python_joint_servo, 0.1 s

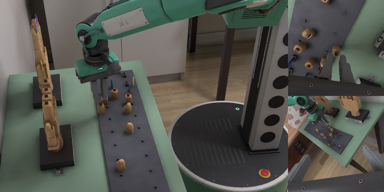R joints 89 44 -74 134 -104 50 -125, 457 8 261, 31 77 -55, 75 -56 -36, 110. L joints -50 129 30 105 109 -60 -35, 555 384 62, 0 0 -100, 94 33 0, 14. Torso joints 549. Base. Camera 515 1314 787, -7 -78 -62, -100 9 0
right.servo_j([1.555, 0.773, -1.294, 2.333, -1.823, 0.866, -2.188])
right.gripper.move(0.110)
left.servo_j([-0.872, 2.245, 0.524, 1.835, 1.896, -1.047, -0.604])
left.gripper.move(0.014)
torso.move(0.549)
base.move(0.000, 0.000, 0.000)

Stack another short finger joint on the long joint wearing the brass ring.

left.servo_j([-0.890, 2.247, 0.521, 1.832, 1.887, -1.030, -0.601])
